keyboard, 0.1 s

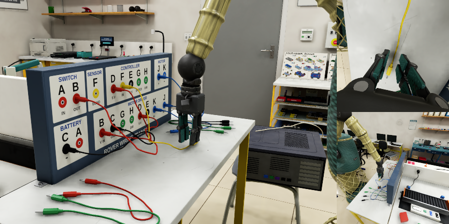R 73 343 985, 0 100 0, -84 0 55, 28. Camera 1233, 0 25 97, 100 -1 0

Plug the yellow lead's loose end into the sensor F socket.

> d2 f5 w4 x8
